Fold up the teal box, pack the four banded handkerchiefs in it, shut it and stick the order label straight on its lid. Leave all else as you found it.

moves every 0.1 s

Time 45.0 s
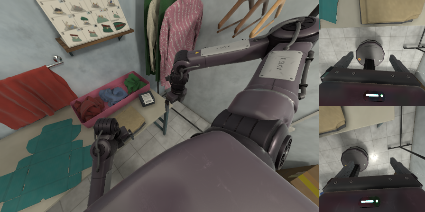C553 R522631347500600500580500560110e584530322 L449646292500600500580500560110e449624208 E463553

R500499498 L500499499
E510500
E534502
R500499499 L500500498 E567504
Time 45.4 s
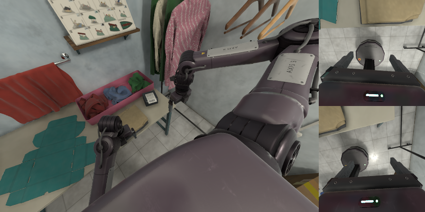C554 R531630344500600500584500554110e591530315 L454645296500600500585500553110e448624212 E467553

E599505
E620506
E626506
E615506
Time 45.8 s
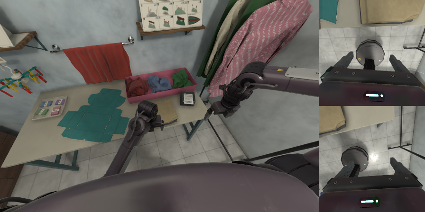C555 R582630315500600500600500507110e621529260 L492645309500600500600500506110e446624238 E496554

E589505
E553503
hold
hold
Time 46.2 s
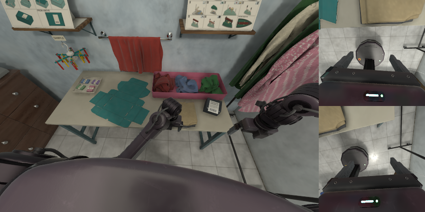C556 R600630292500600500598500483110e625529230 L511645308500600500598500482110e450624251 E510555

hold
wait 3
R499498499 L499499500
R499493499e500494501 L499494500e501494501
R499485499e500485502 L499485499e501486501
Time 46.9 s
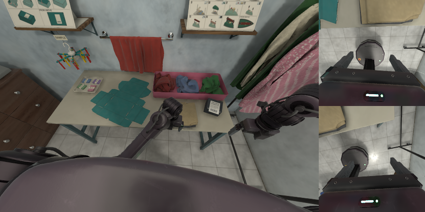C556 R600629291500600500598500482110e625529229 L511645309500600500598500481110e450624251 E510555

R498478499e499479501 L499478499e501480501
R498474498e500478500 L498475499e502479502
R499475498e500478500 L498475499e502479502
R499477499e499478502 L499477499e502479501
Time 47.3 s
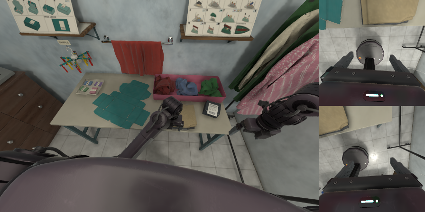C556 R600628291500600500598500482110e625529228 L511643309500600500598500481110e450624251 E510555

R499482499e499479504 L499482499e501479500
R499490499e500484505 L499491499e499484499
hold
L499500499
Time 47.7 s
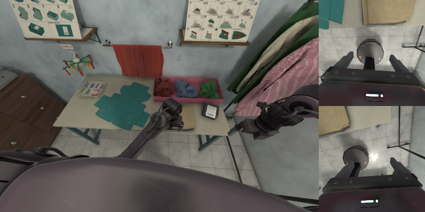C556 R600630291500600500598500482110e625529229 L511645308500600500598500481110e450624251 E510555

hold
hold
hold
B501502500
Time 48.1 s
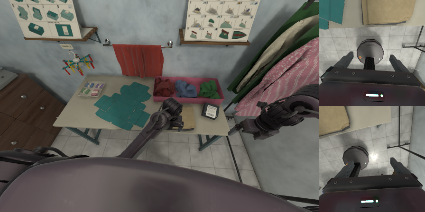C556 R600630291500600500598500482110e625529229 L511645308500600500598500481110e450624251 E510555

B504508500
B508516501
B512523501
B516530502
